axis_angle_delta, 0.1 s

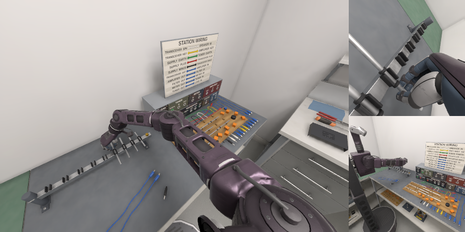R 577 83 929, 17 4 -98, -20 98 0, 4, tips 12 31 104, 20 47 106, 6 47 105, -8 36 48, -18 34 44. Base. Head -28 42. Camera 126 -40 1458, 65 -35 -67, -47 -88 0

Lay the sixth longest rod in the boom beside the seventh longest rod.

position: 0.0 0.0 0.0; gripper: 0.0; thumb: 0.1 0.6 -0.2; index: -0.1 -0.3 -0.1; middle: 0.0 -0.3 -0.1; ring: 0.0 0.0 0.0; little: 0.0 0.0 0.0
base: 0.0 0.0 0.0
head: 0.1 0.0
